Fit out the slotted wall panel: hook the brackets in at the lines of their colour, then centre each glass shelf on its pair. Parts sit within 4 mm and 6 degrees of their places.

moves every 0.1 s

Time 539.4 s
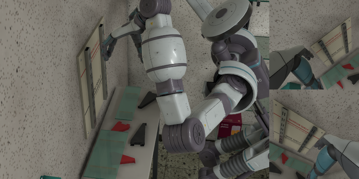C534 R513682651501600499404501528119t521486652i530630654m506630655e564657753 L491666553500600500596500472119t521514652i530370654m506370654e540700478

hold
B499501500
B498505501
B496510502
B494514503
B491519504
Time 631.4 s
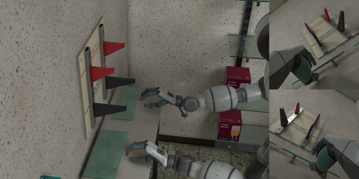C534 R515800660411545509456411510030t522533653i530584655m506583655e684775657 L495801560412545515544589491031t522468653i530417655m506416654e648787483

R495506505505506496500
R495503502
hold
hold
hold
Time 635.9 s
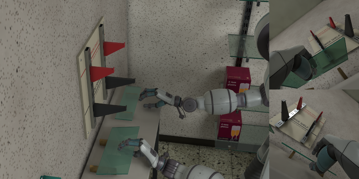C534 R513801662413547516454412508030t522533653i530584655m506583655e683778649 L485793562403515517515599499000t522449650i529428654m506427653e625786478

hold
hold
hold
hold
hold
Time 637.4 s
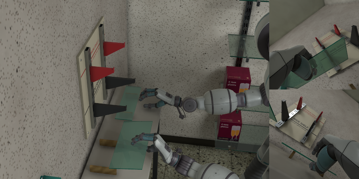C534 R513802662413547516454412508030t522533653i530584655m506583655e683778649 L501779558402512517512599499000t522449650i530429654m506428654e639785471

L534457493501500503500
L531455496501500504500
L528453503501500504500
L524453510501500504500e518500505
L519455521501500504500e511504516
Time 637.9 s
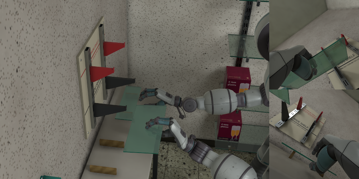C534 R513801662413547516454412508030t522533653i530584655m506583655e683778649 L516755559402507517507600500000t522449650i530429654m506428654e653783467

L513458530e504507526
L506465539500500503500
L500471545500500504500
L493479550501500503500
L487485551501500502500
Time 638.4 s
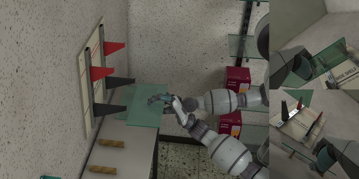C534 R513802662413547516454412508030t522533653i530584655m506583655e683778649 L517740581401503516503600501000t522449650i530429654m506428654e651788488

L482492551500501502500t501486495i499519491m501509495e470505543
L477496549500501502500e464502537
L471500546500501502500
L466503542500501502500
L462507537e456496529
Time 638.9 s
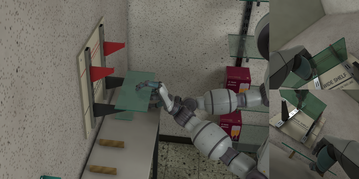C534 R513802662413547516454412508030t522533653i530584655m506583655e683778649 L503739606401499516499600501000t521449650i528429654m506428653e633788509

L459507531500500501500e447493518
L460507522e450491511
L463506515e460491509
L470506509e468492504
L478504505e471493497
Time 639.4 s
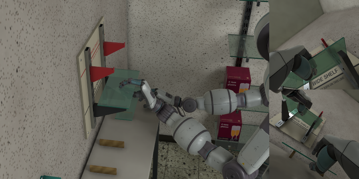C534 R513802662413547516454412508030t522533653i530584655m506583655e684778649 L484742616401498516498600502000t521449650i528429654m506428653e609784516

L488501502e482495496
Le494498498
hold
hold
L494503501499501499500
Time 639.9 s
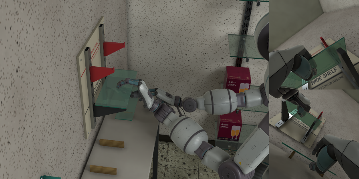C534 R513802662413547516454412508030t522533653i530584655m506583655e683778649 L482743616401498517498600501000t521449650i528429654m506428653e605783515

L489507503499501498500
L490508502
L496507501
L500507500t501487496i501520491
L501506500
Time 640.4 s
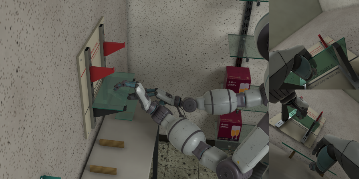C534 R513802662413547516454412508030t522533653i530584655m506583655e683778649 L479747617402500517500600501001t521450651i530429654m506428653e603782516

L501505499
L500505499t501485495m500510495
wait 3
Lt500493498i499511496m500505498
L500500501t500501500i500501500m500501500
Li500499500m500499500
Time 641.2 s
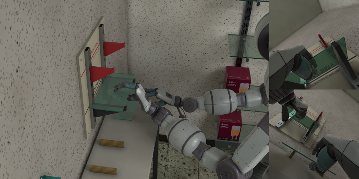C534 R513802662413547516454412508030t522533653i530584655m506583655e684778649 L479748617401500517500600501003t522451651i530428655m506427654e603782516

L500500500t500501500
Lt500501500i500500499m500499499
Li500500499
L501500500t500506500i500496499m500495499
L503500500t500511501i500491500m500492500
L507499499t500511502m500493501
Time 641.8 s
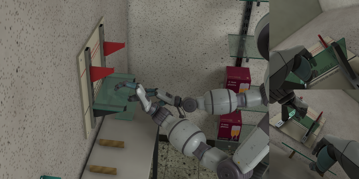C534 R513802662413547516454412508030t522533653i530584655m506583655e683778649 L479749617401500517500600501019t521459652i531420654m506420653e603782516

L511499498t500508502i499495501
L519499497t500505501e513505492
L528499495e520507489
L537500494e528509487
L543499493500500500500e533508486
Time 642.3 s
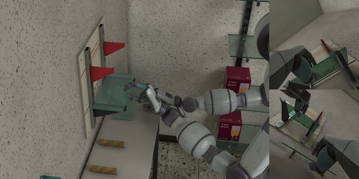C534 R513802662413547516454412508030t522533653i530584655m506583655e683778649 L493748614402500517501600501028t521466653i530417654m506418654e612785512

L546500492e535507484
L547499491e535506484
L547501492e535506484
L543500493e531504486
L526499496
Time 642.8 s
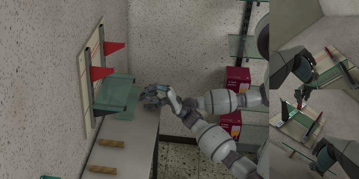C534 R513802662413547516454412508030t522533653i530584655m506583655e684778649 L517748610402501517501600500028t521466653i530418654m506418654e631789503

L509499499
hold
hold
hold
hold
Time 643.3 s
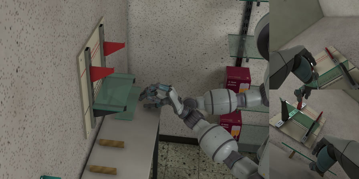C534 R513802662413547516454412508030t522533653i530584655m506583655e683778649 L517748610402500517500600500028t521466653i530418654m506418654e632789503

R494505501 L506499492
R485511502501500500500 L510498483
R475509503 L506498471
R469504505e469501509 L497497461500499500500
R466501505e467501508 L491497454501499500500
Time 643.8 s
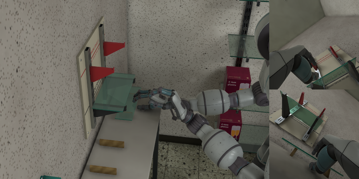C534 R502805664413547516454411507030t522533653i530584655m506583655e674779652 L519747596401501517501600500028t521466653i530418654m506418654e637789494

R467501506e468501505 L489498451
R475501504e475501501 L488499450
R483499503e483501501 L488498449
R492500501e492501500 L489500450
Re498501499 L490502451
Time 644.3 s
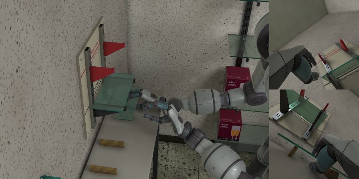C534 R493805665413547516454412507029t522534653i530584655m506583655e662779654 L513747570401501517501600501028t521466653i530418654m506418654e637785472

R500499500 L490500452
L490502454e500487463
L490503460e499487467
L491502466e497488473
L491502473500500501500
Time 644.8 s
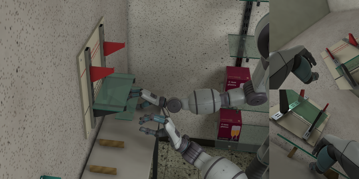C534 R492805665413547516454412507030t522533653i530584655m506583655e662779653 L508748549401500517501600501028t521466653i530418654m506418654e637778453

L493503481
L495501490
L498500496
L500500500499500500500
hold
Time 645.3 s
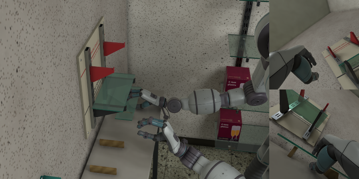C534 R493805666413547516454412507030t522533653i530584655m506583655e662779653 L506748545402500517500600500028t521466653i530418654m506418654e636776449

hold
R500499500t500501501i500497500m500497500
Rt500504501i500494500m500494500
R500498500t500505500i500494500
Rt500506500i500493500m500494500
Rt500506500i500494500m500494500
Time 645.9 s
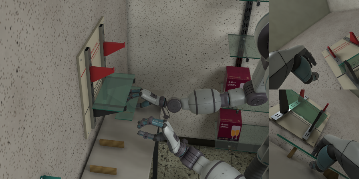C534 R492804665413547516454412507019t522538654i530577655m506577655e662779653 L506748545402500517500600500028t521466653i530418654m506418654e636776449

Rt500505500i500493500m500494500
R500499500t500500499i500498499m500497499
Rt501511497i500492497m500496498
Rt502522492i500486494m500493496
R500500500500499500500t503529489i499481492m501491495
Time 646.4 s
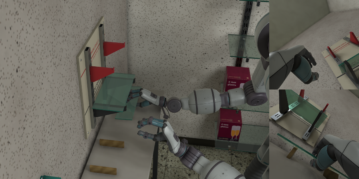C534 R492804665413546516454411507005t522547652i530572654m506573654e662779653 L506748545402500517500600500028t521466653i530418654m506418654e636776449

Rt502521492i499481492m501490495
R500500500500500500500
R501499500500500501500
R501497500500500502500
R502494500500500503500i500481493m500490496
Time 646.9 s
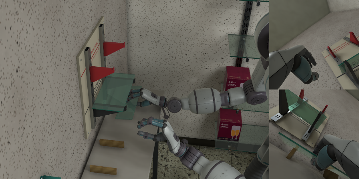C534 R493803665412544516456410507003t522548651i530570654m506571654e662778655 L506749545402500517500600500028t521466653i530418654m506418654e636776449

R503492500500500504500
R504491499501500505500
R505490499501500506500
R509491498501500507500
R513493498502500508500
